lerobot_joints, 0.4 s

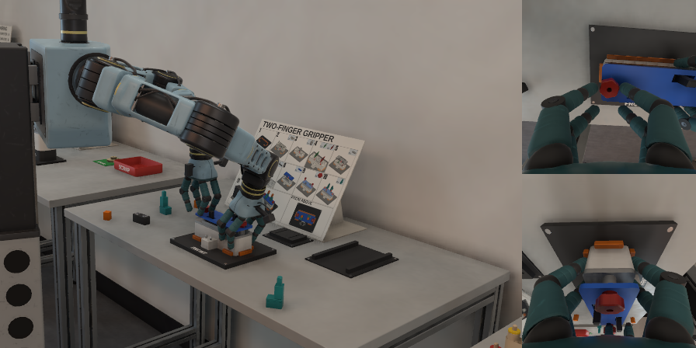R joints 70 58 -98 104 -88 59 23, 407 -190 869, -10 33 -94, -95 -30 0, 52, tips 18 -33 131, 19 35 131, -19 35 131, -19 -33 131. L joints 77 5 -99 96 -105 81 24, 350 -70 917, 0 0 -100, 36 -93 0, 28, tips 19 22 131, 19 -22 131, -19 -22 131, -19 22 131. Torso joints 769. Base. Camera -195 -1597 1422, 41 88 -25, 91 -42 4
{"right_j1.pos": 69.7, "right_j2.pos": 58.5, "right_j3.pos": -98.4, "right_j4.pos": 103.8, "right_j5.pos": -87.8, "right_j6.pos": 58.6, "right_j7.pos": 23.1, "right_grip.pos": 46, "right_thumb_x.pos": 17.9, "right_thumb_y.pos": -33.2, "right_thumb_z.pos": 130.6, "right_index_x.pos": 18.6, "right_index_y.pos": 34.7, "right_index_z.pos": 130.9, "right_middle_x.pos": -18.6, "right_middle_y.pos": 34.6, "right_middle_z.pos": 131.2, "right_ring_x.pos": -18.6, "right_ring_y.pos": -33.3, "right_ring_z.pos": 131.0, "left_j1.pos": 76.7, "left_j2.pos": 4.8, "left_j3.pos": -99.5, "left_j4.pos": 96.0, "left_j5.pos": -104.6, "left_j6.pos": 81.2, "left_j7.pos": 24.5, "left_grip.pos": 25, "left_thumb_x.pos": 18.9, "left_thumb_y.pos": 21.7, "left_thumb_z.pos": 130.9, "left_index_x.pos": 18.6, "left_index_y.pos": -22.3, "left_index_z.pos": 130.5, "left_middle_x.pos": -18.6, "left_middle_y.pos": -21.7, "left_middle_z.pos": 131.0, "left_ring_x.pos": -18.6, "left_ring_y.pos": 21.6, "left_ring_z.pos": 130.9, "t1.pos": 769.1, "forward.pos": 0.0, "left.pos": 0.0, "turn_left.pos": 0.0}

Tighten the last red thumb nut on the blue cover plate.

{"right_j1.pos": 69.8, "right_j2.pos": 58.6, "right_j3.pos": -98.4, "right_j4.pos": 103.8, "right_j5.pos": -87.8, "right_j6.pos": 58.6, "right_j7.pos": 23.0, "right_grip.pos": 33, "right_thumb_x.pos": 18.9, "right_thumb_y.pos": -14.2, "right_thumb_z.pos": 125.6, "right_index_x.pos": 17.6, "right_index_y.pos": 3.7, "right_index_z.pos": 121.9, "right_middle_x.pos": -19.6, "right_middle_y.pos": 3.6, "right_middle_z.pos": 122.1, "right_ring_x.pos": -19.6, "right_ring_y.pos": -3.3, "right_ring_z.pos": 122.0, "left_j1.pos": 78.1, "left_j2.pos": 5.8, "left_j3.pos": -100.7, "left_j4.pos": 97.3, "left_j5.pos": -103.6, "left_j6.pos": 80.1, "left_j7.pos": 6.4, "left_grip.pos": 22, "left_thumb_x.pos": 18.9, "left_thumb_y.pos": 19.1, "left_thumb_z.pos": 130.9, "left_index_x.pos": 18.6, "left_index_y.pos": -18.7, "left_index_z.pos": 130.5, "left_middle_x.pos": -18.6, "left_middle_y.pos": -15.5, "left_middle_z.pos": 130.0, "left_ring_x.pos": -18.6, "left_ring_y.pos": 15.3, "left_ring_z.pos": 130.0, "t1.pos": 769.2, "forward.pos": 0.1, "left.pos": 0.1, "turn_left.pos": 0.0}
